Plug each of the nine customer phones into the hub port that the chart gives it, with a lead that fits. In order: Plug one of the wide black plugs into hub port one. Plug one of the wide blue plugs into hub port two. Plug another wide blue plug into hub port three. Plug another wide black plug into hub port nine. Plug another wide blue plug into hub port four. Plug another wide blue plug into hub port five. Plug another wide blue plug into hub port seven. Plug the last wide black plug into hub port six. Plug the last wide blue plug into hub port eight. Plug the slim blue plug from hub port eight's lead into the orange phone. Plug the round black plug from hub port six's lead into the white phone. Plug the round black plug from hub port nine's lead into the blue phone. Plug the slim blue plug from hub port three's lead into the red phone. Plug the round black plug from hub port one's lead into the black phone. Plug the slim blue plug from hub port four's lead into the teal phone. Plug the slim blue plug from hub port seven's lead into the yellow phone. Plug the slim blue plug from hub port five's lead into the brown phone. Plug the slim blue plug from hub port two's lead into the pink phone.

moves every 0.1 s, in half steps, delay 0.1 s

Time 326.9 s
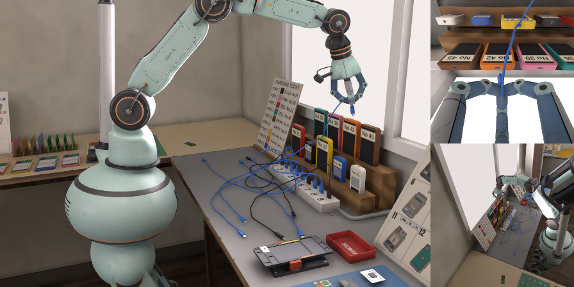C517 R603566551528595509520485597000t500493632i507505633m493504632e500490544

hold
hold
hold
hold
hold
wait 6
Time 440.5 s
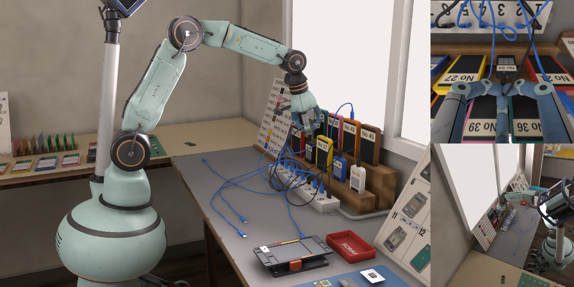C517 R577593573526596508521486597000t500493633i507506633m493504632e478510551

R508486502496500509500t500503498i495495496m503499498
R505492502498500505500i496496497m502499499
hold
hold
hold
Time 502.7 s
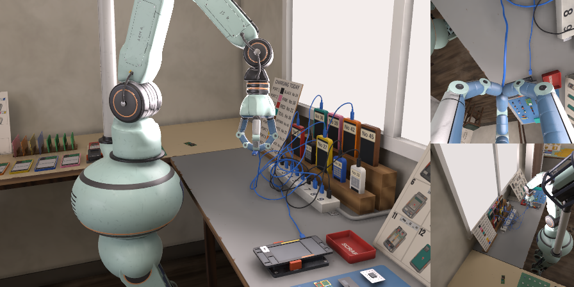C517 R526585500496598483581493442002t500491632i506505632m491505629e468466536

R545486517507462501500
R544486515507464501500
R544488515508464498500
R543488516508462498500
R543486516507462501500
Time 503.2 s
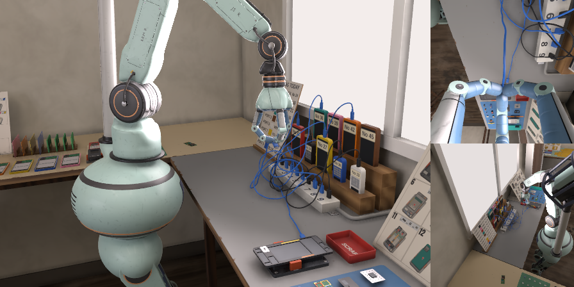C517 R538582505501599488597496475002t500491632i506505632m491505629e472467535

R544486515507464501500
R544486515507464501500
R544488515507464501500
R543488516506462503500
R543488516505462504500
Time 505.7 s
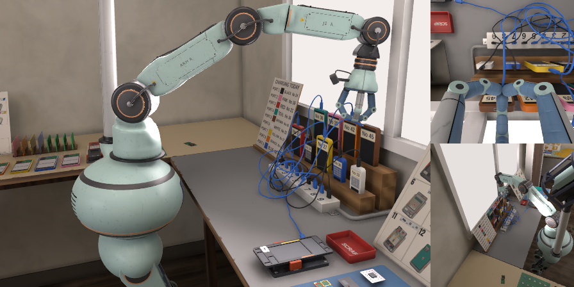C517 R597576527484599495522508597002t500491632i506505633m491505629e520507536

R524502507503500485500i495495496m501500501
R522494506506500478500
R519488506509500470500m501500500
R519490506511500465500t500503499i496496497m499501501
R519492506511500465500t500504498i495495496
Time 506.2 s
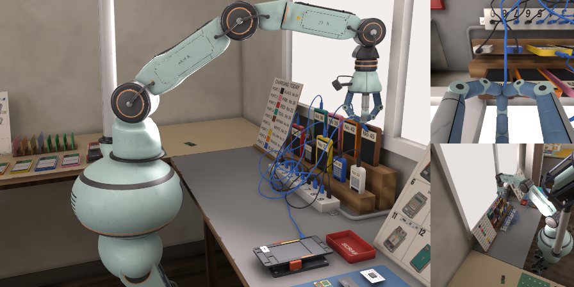C517 R604576529503600501523498597002t500491633i506506634m491505630e517503536

R517496507510500467500t500505497i495494495m501500499
R517498507510500467500t500504498i495494496m501500500
R516498505509500470500i496494496
R513498502506500478500m499500500
R504498500504500486500m501500499
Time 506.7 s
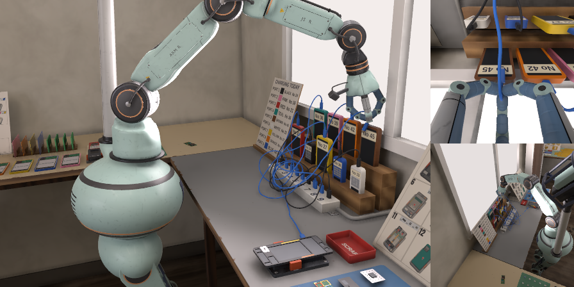C517 R609575531532594509520483596002t500492633i505505633m490506632e507491535

R496496497
R486488496499500503500m502499499
R486478496498500508500
R497464499498500508500
R506464503498500508500
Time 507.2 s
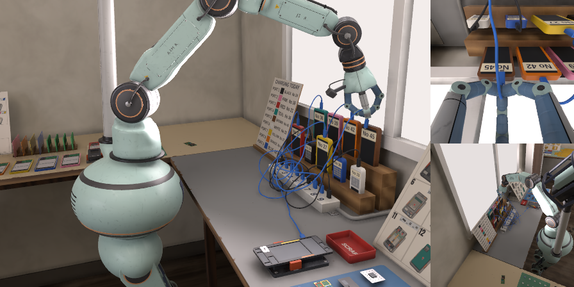C517 R607571530532594509520483596000t500493632i504503632m490506632e504488535

R511478503
R511492503498500505500
R505498502
Rt500502499i496497498
Rt500503499i496497497m502499498
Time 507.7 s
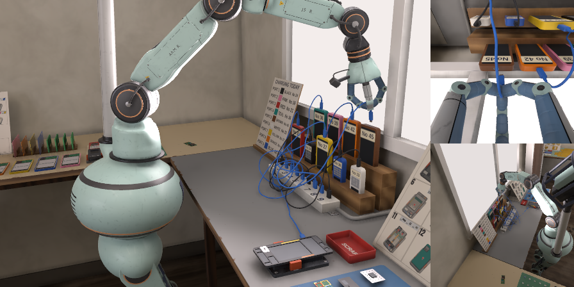C517 R609567531528596508521485597000t500493632i504503632m490505632e507490535

Rt500504498i495496496m503499497
R501500497500502500500i494496495m504498497
R499502494500506500500t500505497i493495494m505497496
R496502488500510500500i494495495m504498497
R493502488500512500500t500502499i496496497m502499499
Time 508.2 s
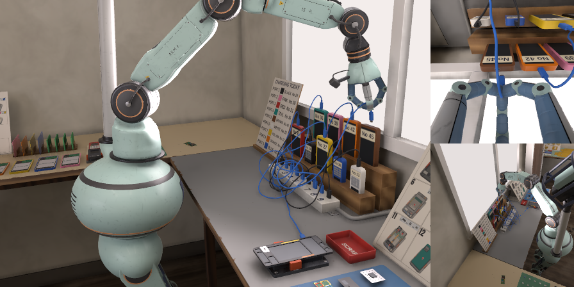C517 R609567530529595508524485596000t500494632i504504632m491505631e506490535

R494504489498510501500i497497498m501499499
R497506495
R500506500
R500506500
R500508500
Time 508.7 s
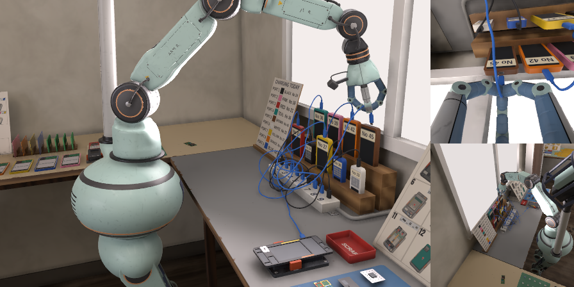C517 R608568528529596505529486595000t500493632i504504633m490506632e506489535

R500506500
R501506502502500499500
R503504501502500495500
R507504501502500492500m502499499
R508506502502500492500t500503498i496496496m503499498
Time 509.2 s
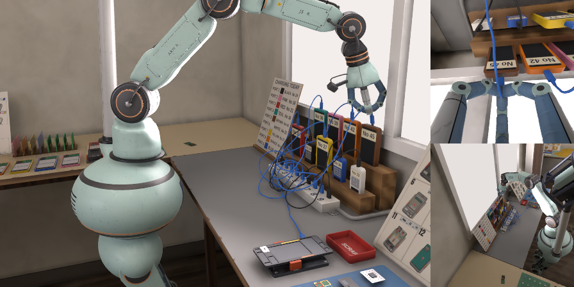C517 R608569528531595506529484594000t500493632i504504633m490505631e505489535

R507508501503500494500i495496496m504498498
R505512502t500504498i494495496m504498498
R503512501i494495495m505497497
Rt500505498i493494495
hold
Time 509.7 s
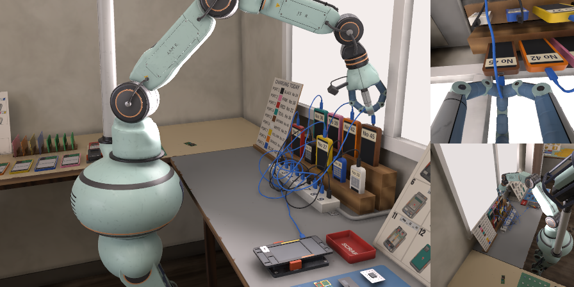C517 R610570528535593508528481594000t500494631i503504632m491505630e505488535

hold
hold
hold
hold
hold
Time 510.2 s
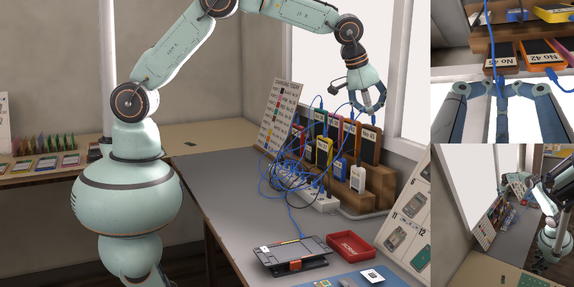C517 R610570528535593508528481594000t500494631i503504632m491505630e505488535

hold
hold
R501504502
R503498501
R501492497
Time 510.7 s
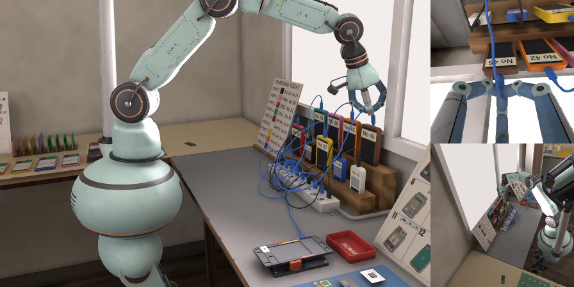C517 R610569528535593508528481594000t500494632i503504633m490505630e505488535

R498486492i494494495
R495488487t500503498i496496496m503499499
R495494487t500502499i497496497m502499500
R498498492
hold
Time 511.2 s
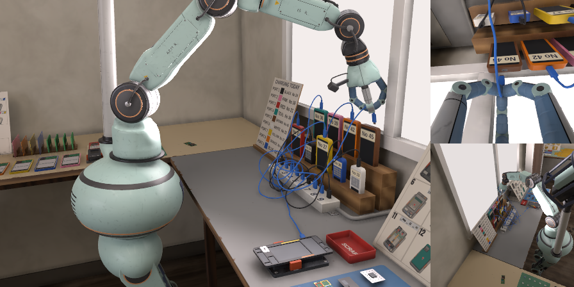C517 R609567526535593508528481594000t500493633i504504633m490505631e504487534

R500500500
Rt500503498
hold
hold
R495502503
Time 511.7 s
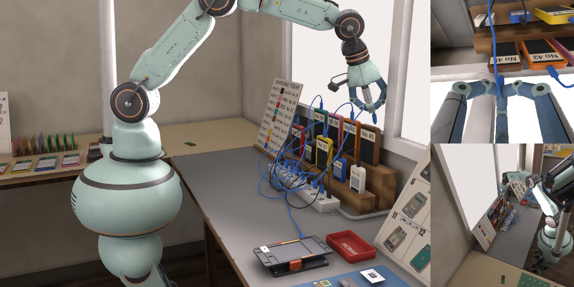C517 R609567526535593508528482594000t500493633i504504634m490505632e504487534

R489502506
R486500508
R488502507
R493500504
hold
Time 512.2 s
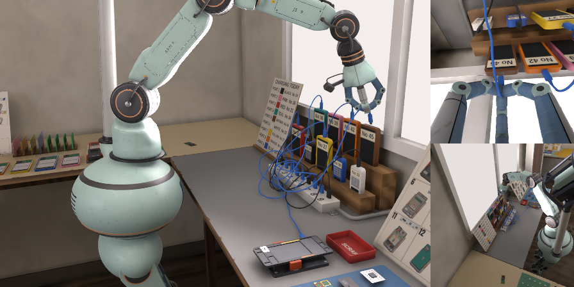C517 R606568527535593508528482594000t500493633i504504634m490505632e502485535

hold
hold
hold
R500502500
hold
R500504500
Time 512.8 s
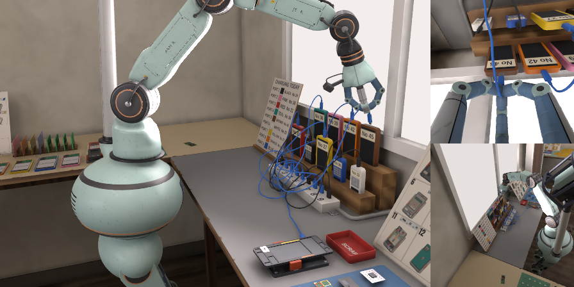C517 R606568527535593508528482594000t500493633i504504634m490505632e502485535

R500506500
R500508500
R500506500
R500506500
R504504500
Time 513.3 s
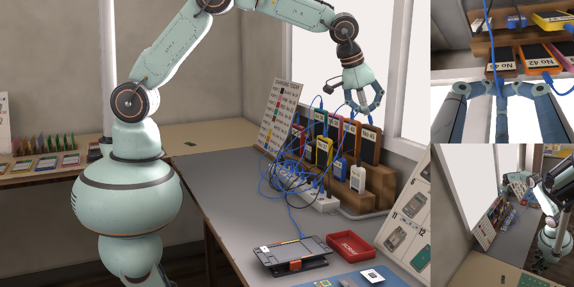C517 R606569527535593508528482594000t500493633i503504633m490505631e502485535

R508504502
R511504503t500504498i496496496m503499499
R511506503i495495495m504499498
R507510501t500505497i494495495m504498498
R504514500m505498497
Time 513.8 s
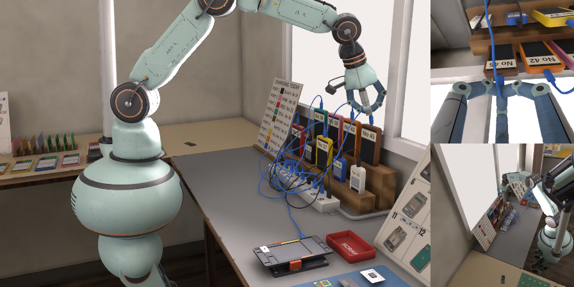C517 R608569528535593508528481594000t500494632i503504633m491505631e503487535

Rt500505497i493494494m506497497
hold
R503510501t500505497
hold
hold
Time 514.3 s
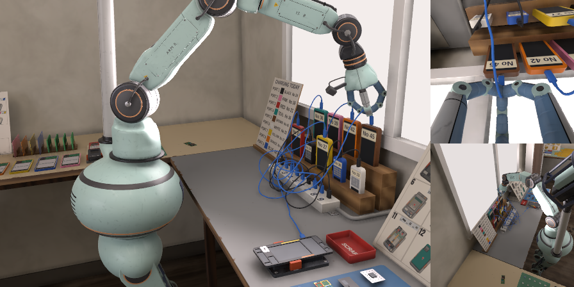C517 R608570528535593508528481594000t500494632i503504632m491505631e504487535

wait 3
R500510500
R497510499
R497514499
R502518499
R503522501
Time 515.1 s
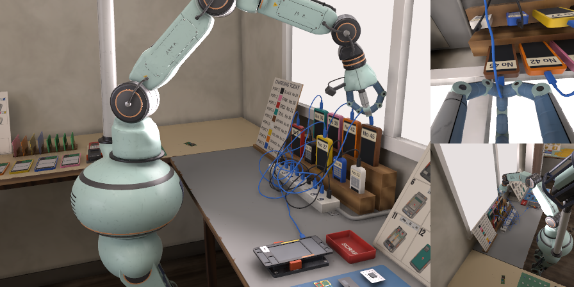C517 R608570528535593508528481594000t500494631i503504632m491505630e503487535

R505524502
R505524502
hold
hold
hold
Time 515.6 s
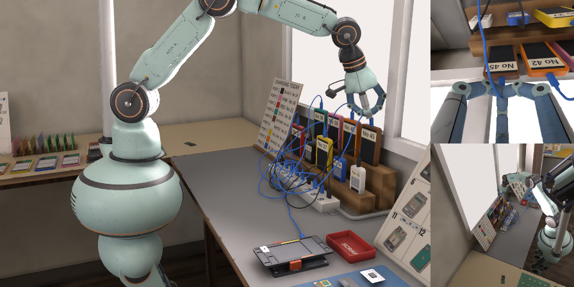C517 R608572528535593508528481594000t500494632i503504632m491505630e504487534

hold
hold
R503506501
R503498501
Rt500501498i497496496m503498499
R498502501t500495500i505500499m499501501
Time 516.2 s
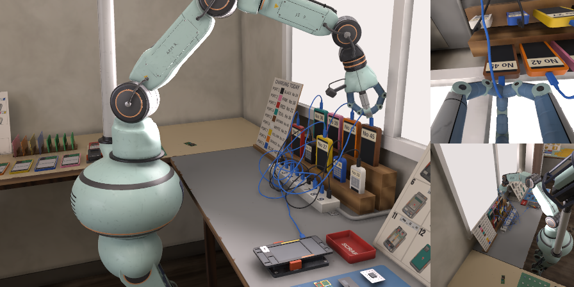C517 R608571528535593508528481594000t500494632i503504632m491505630e504487535

Rt500490501i510504500m495503502
Rt500491501i511504501m495504503
Ri507504501m495504503
Rm498501501
hold
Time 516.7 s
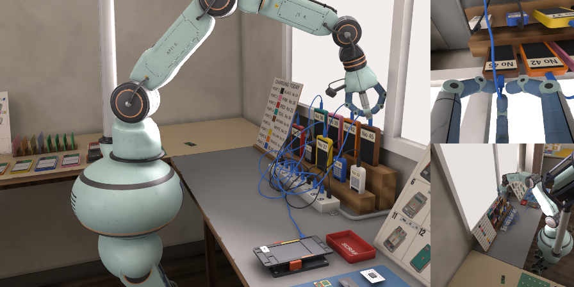C517 R608571528535593508528482594016t500484633i513508633m486508633e504487535

R499498498t500501500i500499500m501499499
R499486498
R495470498
R481452494500504500500
R465442489500510500500
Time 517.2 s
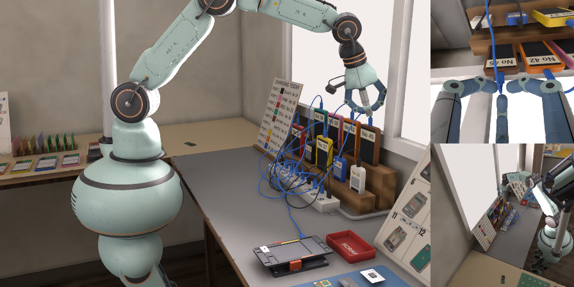C517 R608568527535593508528481594016t500484633i514508633m486508632e503486535

R445450482500520500500
R432466475498528501500
R430480467499532503500
R436492462499536503500
R443500458499536503500
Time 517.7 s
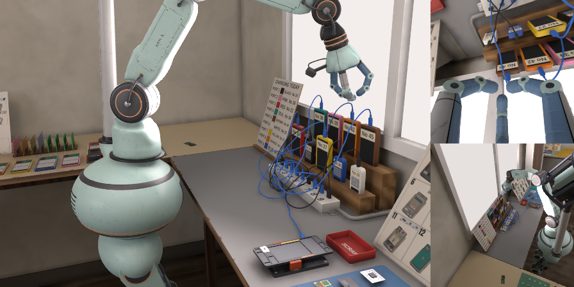C517 R593557521536593501546481587015t500484633i514507633m486508632e488475536

R449500457499536503500
R452502458499538503500
R452502458499538503500
R455506458499536503500
R458514457501536502500
